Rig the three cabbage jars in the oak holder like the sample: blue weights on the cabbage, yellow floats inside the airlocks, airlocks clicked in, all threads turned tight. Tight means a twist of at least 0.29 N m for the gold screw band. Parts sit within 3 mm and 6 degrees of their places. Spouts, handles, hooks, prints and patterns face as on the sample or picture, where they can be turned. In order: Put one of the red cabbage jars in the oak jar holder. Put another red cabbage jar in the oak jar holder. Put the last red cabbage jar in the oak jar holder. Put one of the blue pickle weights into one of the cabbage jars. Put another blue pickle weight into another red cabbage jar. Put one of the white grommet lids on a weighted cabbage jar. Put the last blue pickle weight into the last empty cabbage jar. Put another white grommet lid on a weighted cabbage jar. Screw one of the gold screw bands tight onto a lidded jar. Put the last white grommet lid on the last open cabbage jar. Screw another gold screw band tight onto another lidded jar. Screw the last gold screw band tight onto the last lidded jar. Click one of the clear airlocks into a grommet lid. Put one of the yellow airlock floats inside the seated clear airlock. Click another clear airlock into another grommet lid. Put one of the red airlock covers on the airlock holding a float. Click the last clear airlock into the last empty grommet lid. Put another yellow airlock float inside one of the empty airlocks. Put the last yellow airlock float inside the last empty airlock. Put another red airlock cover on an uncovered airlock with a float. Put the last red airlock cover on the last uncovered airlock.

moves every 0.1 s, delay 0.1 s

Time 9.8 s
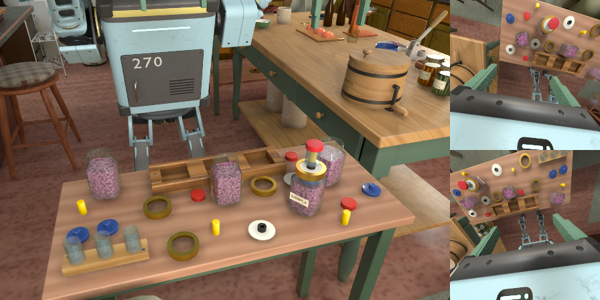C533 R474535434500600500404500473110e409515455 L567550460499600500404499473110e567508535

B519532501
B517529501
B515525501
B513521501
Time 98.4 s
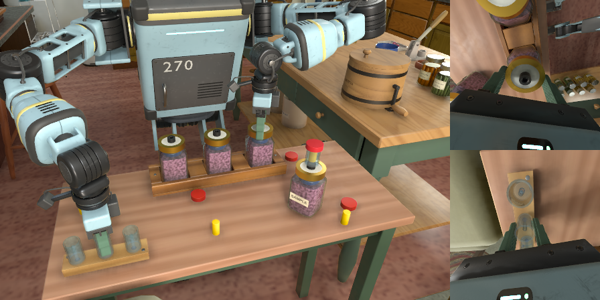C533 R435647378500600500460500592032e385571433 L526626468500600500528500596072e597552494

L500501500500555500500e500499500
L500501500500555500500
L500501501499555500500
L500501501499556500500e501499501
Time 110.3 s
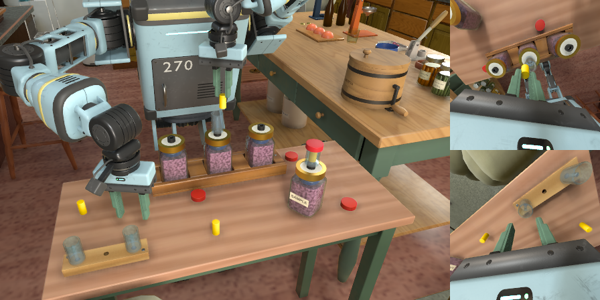C533 R450632385501600501401501511045e390566431 L498594458501600500403501524017e566515488

R498503495 L495504504500493501500
R500501499 L499501501500498500500
hold
hold
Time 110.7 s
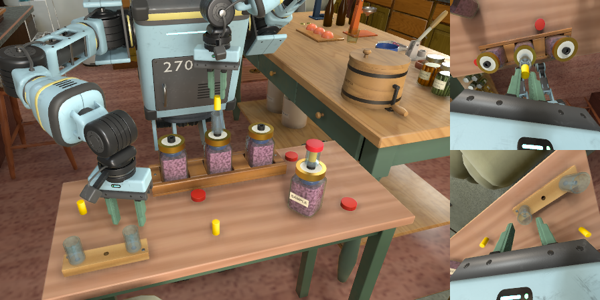C533 R450633383501600500401501511045e390567431 L495595460500600500401500514017e563513487

R500506499500500501500 L500503499
R500513498 L500508499
R500523498 L500512498500500501500
R499529498 L500514498
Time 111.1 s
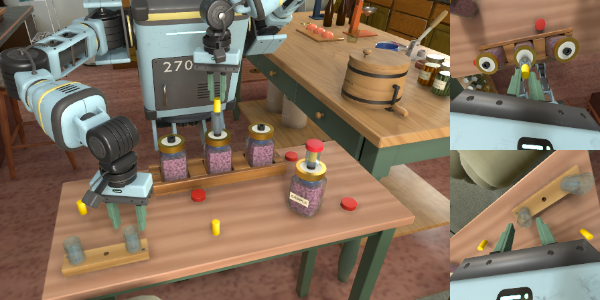C533 R450637382500600500401500511045e391568431 L495598459500600500401500514017e563514486

R499526500 L500516499e496504495
R500516500500500500476 L500516500
R500508500 L500513500
L501510500
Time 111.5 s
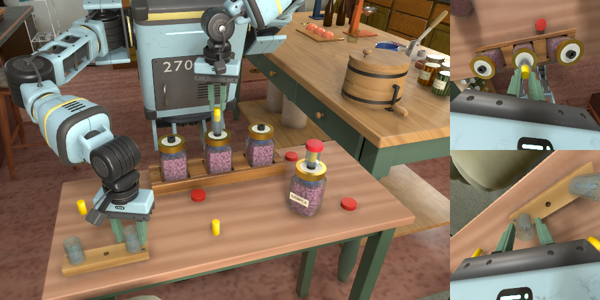C533 R449646382500600500401500511034e393573431 L495604459500600500401500514017e562516484

L501505500
L500502500
hold
hold
hold
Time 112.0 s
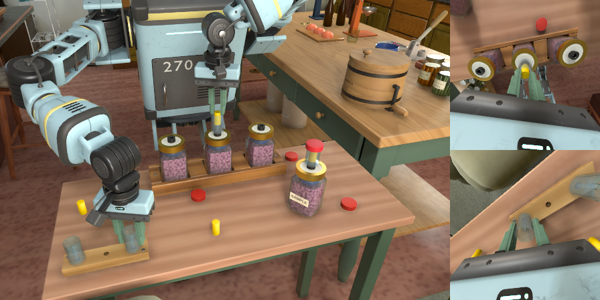C533 R449646382500600500401500511032e393574431 L495606459500600500401500514017e561517483

hold
L500500500500500500510
hold
hold
hold
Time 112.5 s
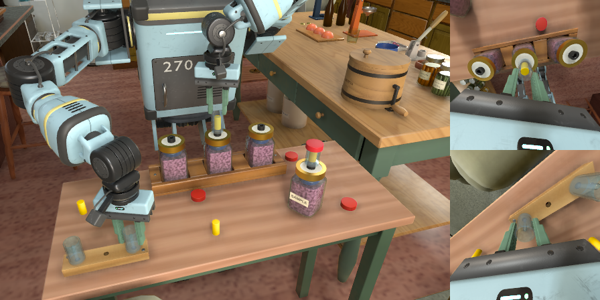C533 R449646382500600500401500511032e393574431 L495606459500600500401500514027e561517483

R501496500 L500496500
R501488500 L500488500
R502479501 L505482498500502499504
R504473505 L513480495500507499500
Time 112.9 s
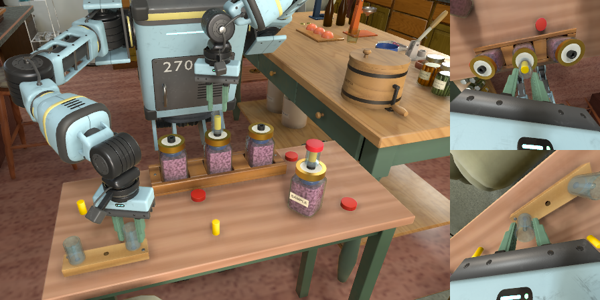C533 R449643382500600500401500511032e393573431 L496603459500600500401500515028e562517484

R511473513 L524483491500510500526
R522476523 L537490486500510500500e529506513
R529480532 L545497483500509500500e531510514
R532482535500500500500 L546502482500509500500e531513513
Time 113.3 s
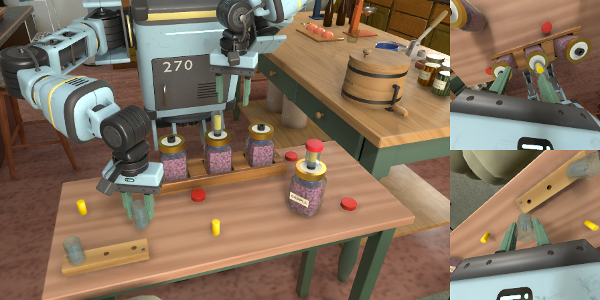C533 R455633388500600500401500511032e392567430 L506597455500600500404500527057e571517488

R533483536 L546506482500508499500e528515511
R534483536 L546509482500507499500e526516511
R533485537 L546512483500506500500e523517510
R533484537 L545513483500506500500e520515510
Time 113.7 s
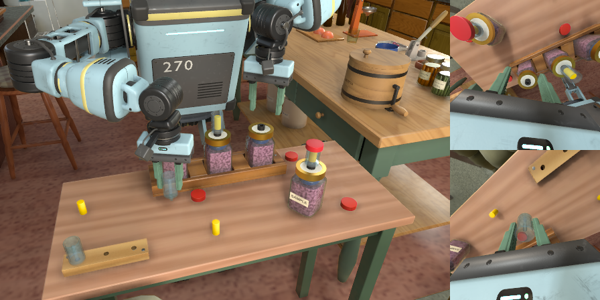C533 R469626403499600500401499511032e397563429 L526599447500600500408500538057e584524494

R534484537 L545515483500506499500
R532487537 L543518484500506499500
R533486537500500499500e528490499 L542519483499506499500
R534486537e530487501 L542521484500506500500
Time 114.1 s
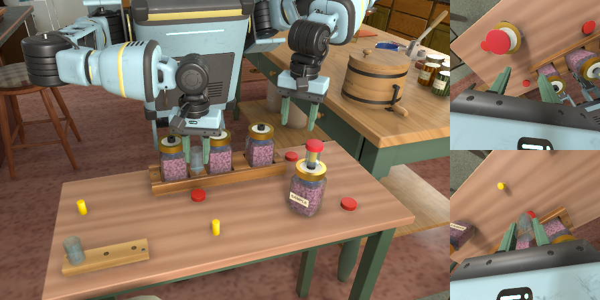C533 R485618422499600500401499511032e407560428 L548607438500600501412500548057e593532498

R534487537 L541524484500506500500
R534486537 L540526484499506499500
R533489538 L538531486500506499500
R533488537 L535531486500506500500
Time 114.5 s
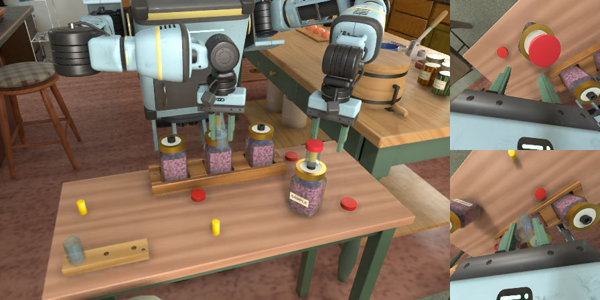C533 R500612438500600499401500511032e422555429 L566618431500600501417500556057e597540499

R533489537 L532535488499506500500e502519495
R534490537 L529538490499506499500
R534491539 L523541491500507499500
R534492538 L517543493500507500500
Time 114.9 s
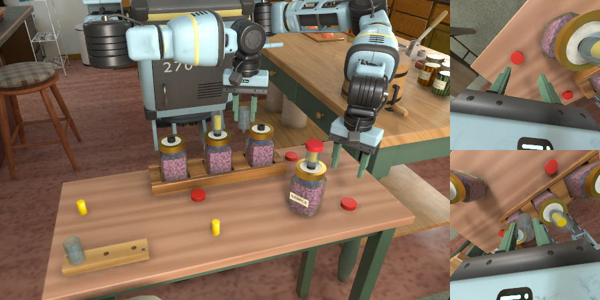C533 R515608455499600500401499511032e439553433 L579634426500600501423500564057e599550496

R528497531 L511538496499506500500
R519503521 L505528498499504499500e497513495
R510504512 L501516499e496505494
hold
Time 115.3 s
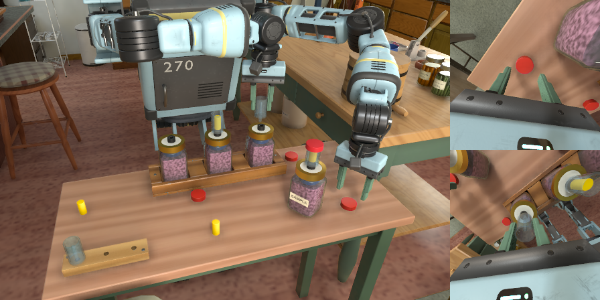C533 R526607467499600499401499511032e453552440 L583649425500600500428500570057e597559493

R500501500 L500500500500500500500
L500500500
hold
R500502499 L499504498
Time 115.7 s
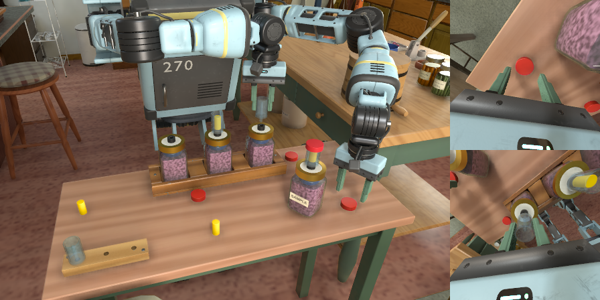C533 R526608467500600500401500511032e454552441 L583650425500600500428500569057e597560492

R501506499501500499500 L498510496499500501500
R501509499 L498516496
R500511499 L499518497
R499512500 L500514499500500500472
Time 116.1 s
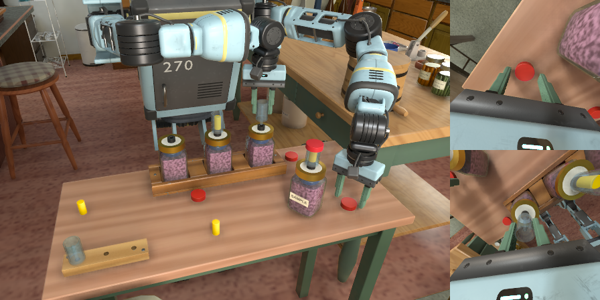C533 R526610467500600500401500511032e454554440 L583655423499600500428500570057e596563491

R499512501
R500511501
R500510500
R500511500
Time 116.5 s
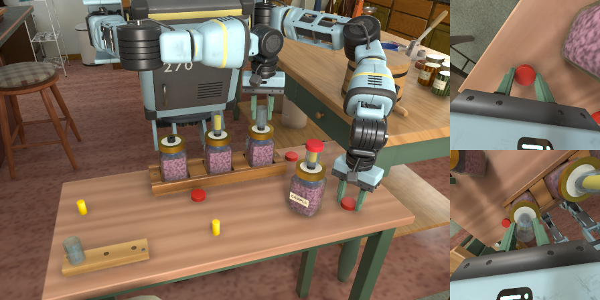C533 R526615467501600500401501512032e454556440 L583657423500600500428500570040e595565490

R500515500
R499516500 L500501499
hold
R499513500
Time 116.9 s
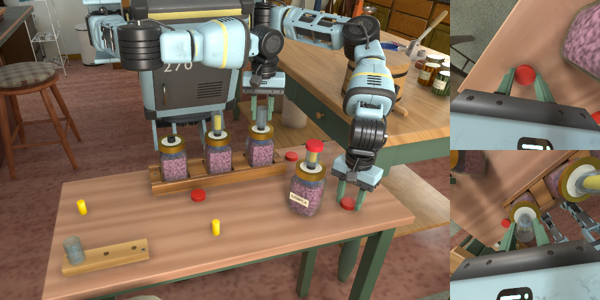C533 R526615467501600500401501511032e454556440 L582657423500600500428500569040e595565490

R499508500
R499505500
R499502500
R499500500
hold
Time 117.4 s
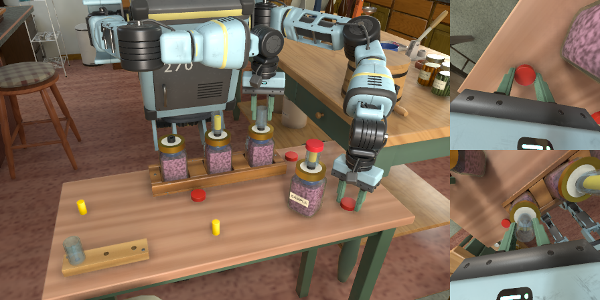C533 R526615467500600500401500511032e454556440 L582657423499600500428500569040e595565490

hold
R500499500
R500498500500500501500
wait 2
R500500500
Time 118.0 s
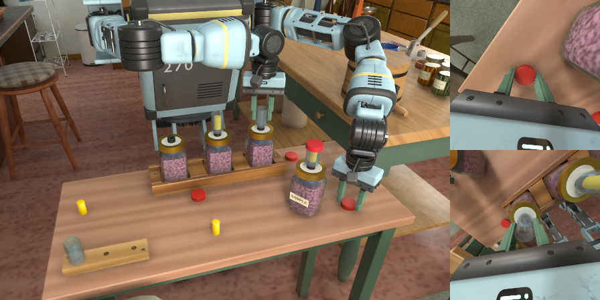C533 R526615467500600500401500511032e454556440 L583657423499600500428500569040e595565490

hold
hold
hold
R500500500500500500513
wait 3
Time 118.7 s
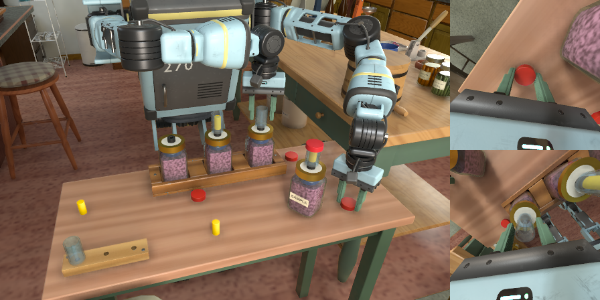C533 R526615467500600500401500511045e454556440 L583657423499600500428500569040e595565490

R500500500 L500500500
R500492500 L500494500
R499481500 L500486500501500499500
R499471500499501499500 L500473500501499499500
R498465499 L499462500500497500500
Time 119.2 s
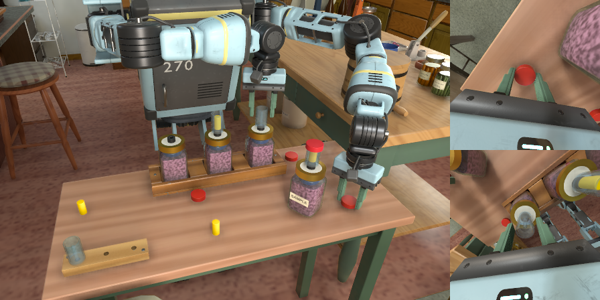C533 R526611467500600500401500511045e454554440 L583654423500600500428500570040e596563491

R489471491500500500500 L497455501500494500500e505475509
R478484481 L494454503500493500500e503472508
R468496471 L490454504500492500500e502473508
R461503466 L487454504501491501500e501475509
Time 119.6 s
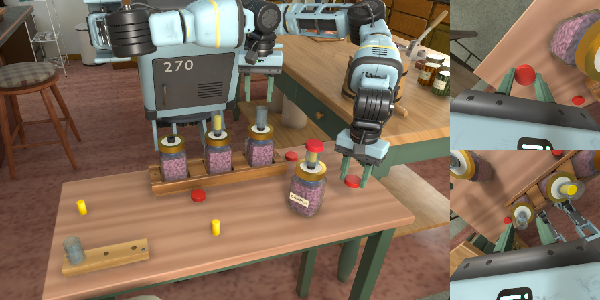C533 R523599464500600500401500512045e448548438 L582638423501600500424501565040e598553494

R459507465 L483455506501491501500
R460510465 L480459508500491500500
R460511465 L476460509500491500500
R460512466 L473463511501491501500e496478506
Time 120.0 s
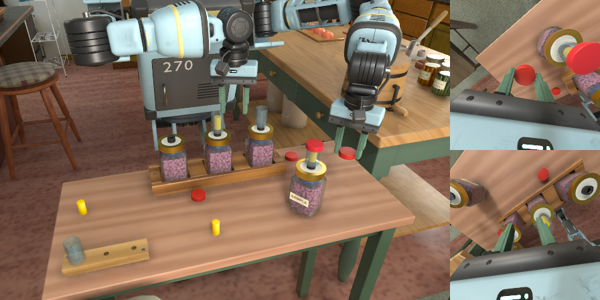C533 R504601448501600500401501512045e428551431 L574616426500600500415501553040e598543498

R460512465 L469465512500490501500e493477503
R460513465 L466469514500490500500e492478503
R460514465 L463474515501490500500
R461513465 L462476515500490500500
